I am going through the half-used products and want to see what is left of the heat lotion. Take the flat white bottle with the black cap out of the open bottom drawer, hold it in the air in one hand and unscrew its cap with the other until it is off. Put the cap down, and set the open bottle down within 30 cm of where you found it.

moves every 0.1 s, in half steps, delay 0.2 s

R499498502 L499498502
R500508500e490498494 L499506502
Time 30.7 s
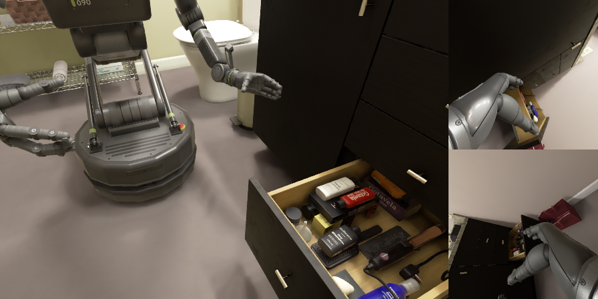C539 R430557346593501538533543416096t515488623i521606624m504606625r487607622l472604602e324573401 L528599448512494401401498488096t515512623i521394624m504394625r487393622l472396602e462565548

R500526500502500501500e476504482 L499522502502500501500e501516498
R500538500e470514474 L499534502e501526496
R499530502e471516473 L500528500e500526497
R499500502497500497500e477502478 L500508500498500499500
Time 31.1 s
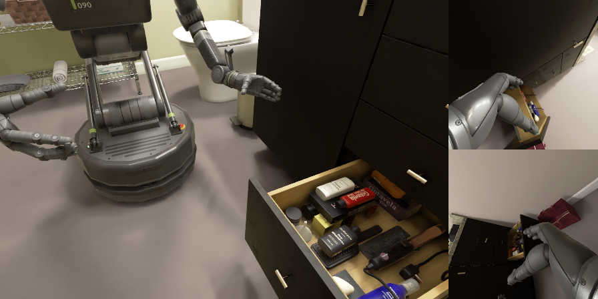C539 R430563346593502538533545417096t515488623i521606624m504606625r487607622l472604602e320574399 L528603448512496401401497488096t515512623i521394624m504394625r487393622l472396602e462567547

Re488492487 L500496500
R497488503 L500494503498500499500
hold
L500500500
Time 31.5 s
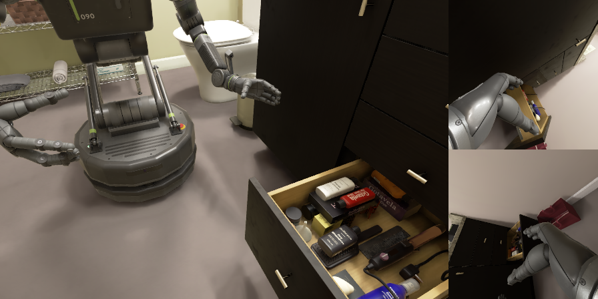C539 R429562346593501538534543416096t515488623i521606624m504606625r487607622l472604602e317574395 L528604448512495401401498488096t515512623i521394624m504394625r487393622l472396602e462569547

hold
hold
Li501500500r500505501
Lm501500500r500528499l501515506
Li502500500m502500500r501560478l505546502
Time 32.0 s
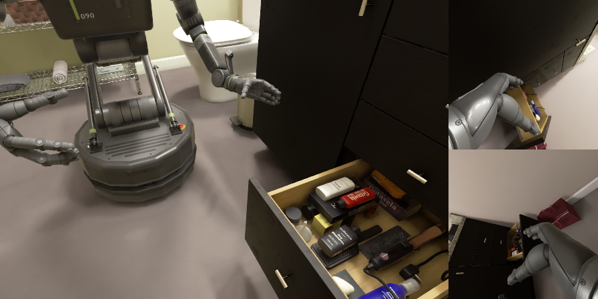C539 R429563346593501538534543416096t515488623i521606624m504606625r487607622l472604602e317574396 L528604448512495401401498488096t515512623i521394624m504394625r487393622l472396602e462569547

Lr502559452l507563477
Lr504534448l506547454
Lr502508467l504518458
Ll500500480
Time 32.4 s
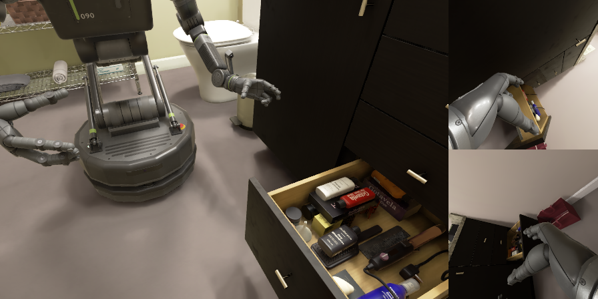C539 R429563346593501538534543416096t515488623i521606624m504606625r487607622l472604602e317574396 L528604448512495401401498488096t515512623i523395624m506394625r490458588l477454594e462569547

Lr500499497l501500496
Ll500500498
Ri501500500r500495501 Lr500500499
Rm501500500r500472499l501485506 Ll500499497
Ri502500500m502500500r501440477l505454502
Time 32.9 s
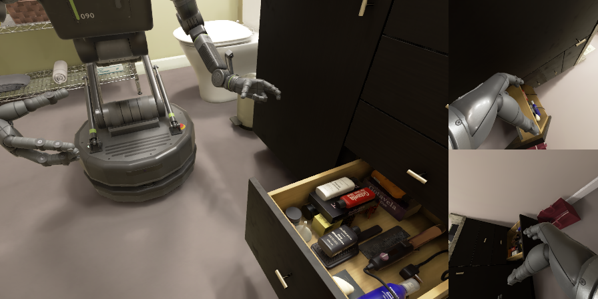C539 R429563346593501538534543416096t515488623i521606624m504606625r487607622l472604602e317574396 L528604448512495401401498488096t515512623i523394624m506394625r490460566l479462562e462569547

Rr502442452l507437477
Rr505467448l506453454
Rr503492468l504482458
Rr500499492
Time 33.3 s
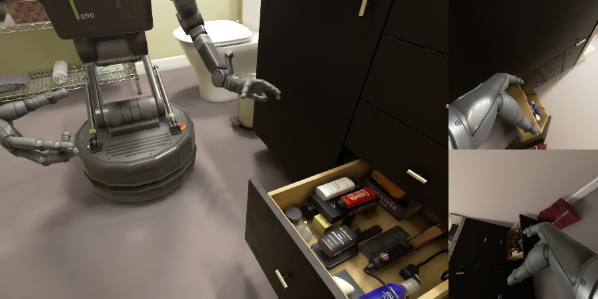C539 R429563346593501538534543416096t515488623i523605624m506606625r490542587l477546594e317574396 L528604448512495401401498488096t515512623i523394624m506394625r490460566l479461559e462569547

Rr500500498l501500496
Rr499501498l501500497 L501498498499500502500t500496501i501507501m500504500
L508494491496500505500t500490501i501513501m500510500
Rr500500498l500500499 L516490477494502508500t500489501i500514501m500512500
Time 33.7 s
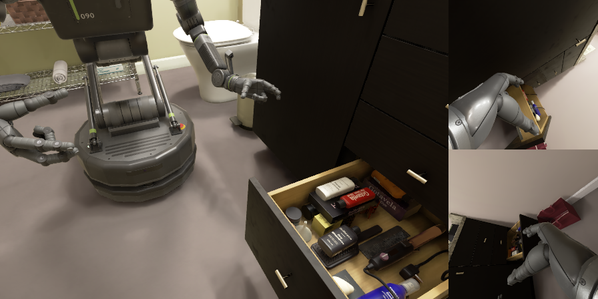C539 R429563346593501538534543416096t515488623i523606624m506606625r490540568l479538562e317574396 L528604448512495401401498488096t515512623i523395624m506394625r490460566l479461559e462569547

Rl500500499 L529484459491504514500t500487500i500512500m500512500
L536480439490508521500t500488500i500511500m500512500
Rl500501500 L541474417488512527500t500487500i500511500m500512500
L540472403490516528500t500487500i500511500m500512500
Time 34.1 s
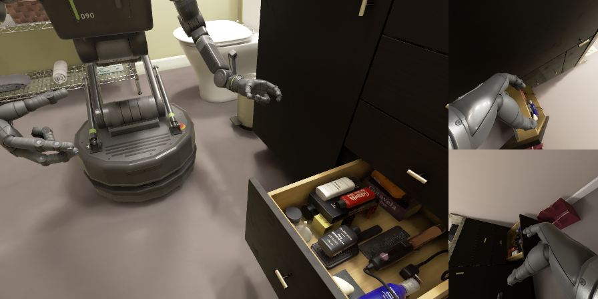C539 R429563346593501538533543416096t515488623i523606624m506606625r490540566l479538560e317574396 L532602442511491401401490490073t515498624i524412626m506408625r490460566l479461559e466574544

L536472392494520526500t500488500i500511500m500512500
L531476388501522524500t500490500i500505500m500510500
L527484387508524522500t500498500i500504500m501505500
L524492387514522517500t500498500m501503500e501574368
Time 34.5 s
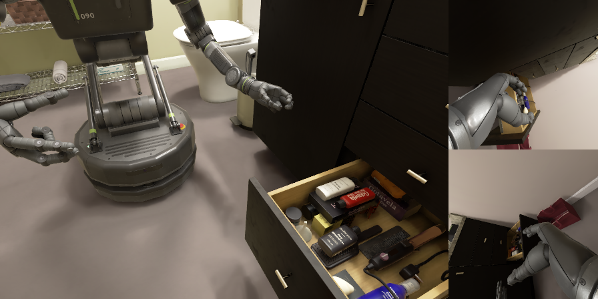C539 R429563346593501538533543416096t515488623i523606624m506606625r490540566l479539560e317574396 L539597422501486401404471503043t515483624i524426626m506423625r490460566l479461559e473585530

L527504387523520514500t500498499i500504499m500502499
L531516391532516511500t499500500i500501500m500501500
L538530396542512506500t500497500i500501500m500502500
L544542409550504503500t501491499i499504499m500504499r500499498l500500498
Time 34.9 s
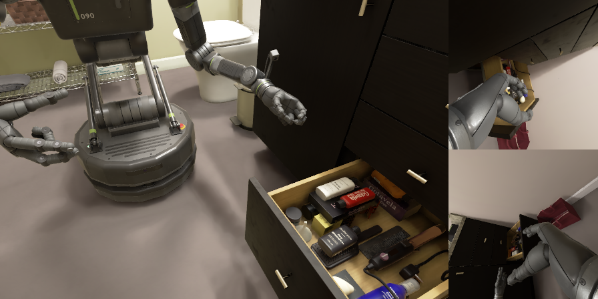C539 R429563346593501538533543416096t515488623i523606624m506606625r490540566l479539560e317574396 L544597399487496401410459513035t515479624i524429625m506428625r490460566l479461559e476597504

L553552422557498498500t500499500i500499500m500499500r500499500l501500500
L560558435560492493500m500498500r500500501l500500501
L563556453563486487500
L564552470564482483500
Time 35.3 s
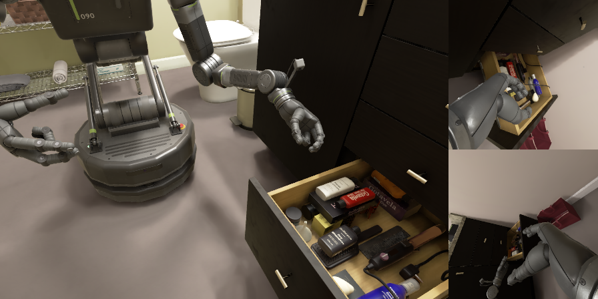C539 R429563346593501538533543416096t515488623i523606624m506606625r490540566l479539560e317574396 L554608381485530406410456501030t515475624i523430625m506429625r490459565l479461559e487597480

L564544486563482477500
L562538497560482475500
L561528504558482471500e533468436
L555522509553484468500e529468446
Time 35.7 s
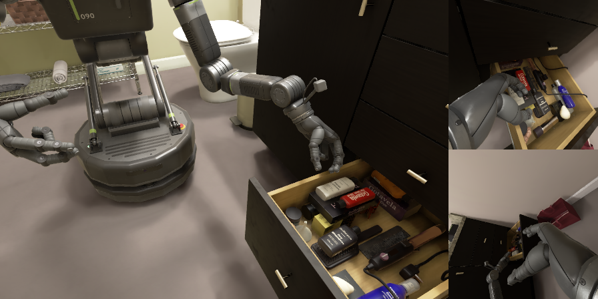C539 R429563346593501538533543416096t515488623i523606624m506606625r490540566l479539560e317574396 L567620376500567426407472475035t515478624i524428625m506428625r490460566l478461560e494592463

L545520512545488468500e523472457
L531522510535492474500e514480468
L518522507521496484500
L507518504509498492500
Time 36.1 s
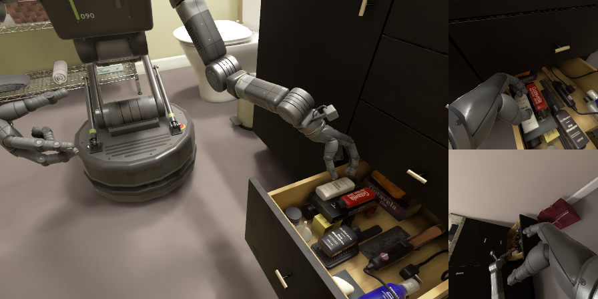C539 R429563346593501538533543416096t515488623i523606624m506606625r490540566l479539560e316574396 L579626378522586454408503461035t515478624i524428625m506428625r490460566l478461560e498587455

L502508501
hold
hold
hold
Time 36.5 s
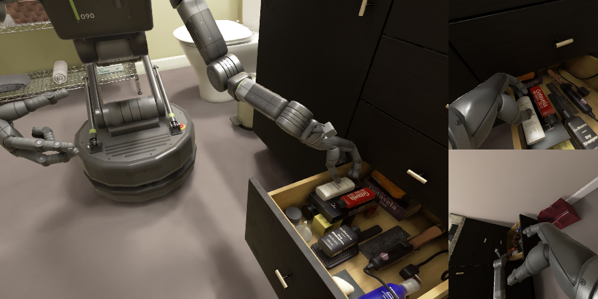C539 R429563346593501538534543416096t515488623i523606624m506606625r490540566l479539560e316574396 L581629379528587460409511460035t515478624i524428625m506428625r490460566l478461560e499587453

hold
L497496503
hold
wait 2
L499500502
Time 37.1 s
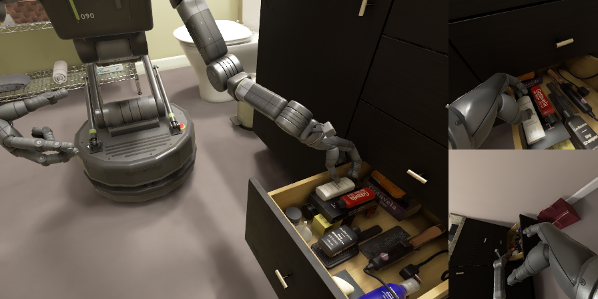C539 R429563346593501538534543416096t515488623i523606624m506606625r490540566l479539560e316574396 L580629379528587460409510460035t515478624i524428625m506428625r490460566l478461560e498587454

L497502500
L494506501
L494508501
L494510501
L496508502
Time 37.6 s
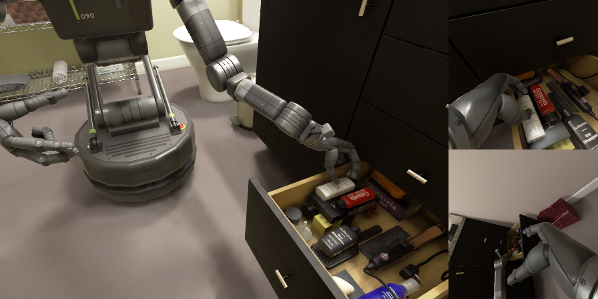C539 R429563346593501538534543416096t515488623i523606624m506606625r490540566l479539560e316574396 L580631379528587460409510460035t515478624i524428625m506428625r490460566l478461560e498587454

L497506500
L499506502
L500506500
L499506502
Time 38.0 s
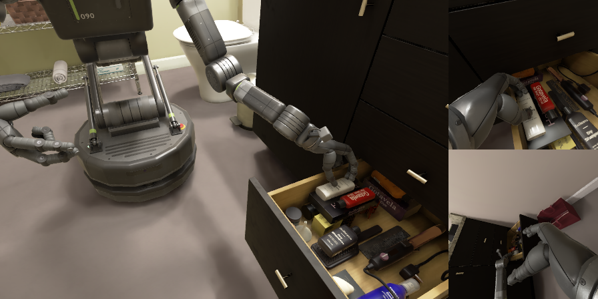C539 R429563346593501538534543416096t515488623i523606624m506606625r490540566l479539560e316574396 L579633379528587460409510460035t515478624i524428625m506428625r490460566l478461560e498587453

L499496502
hold
hold
hold
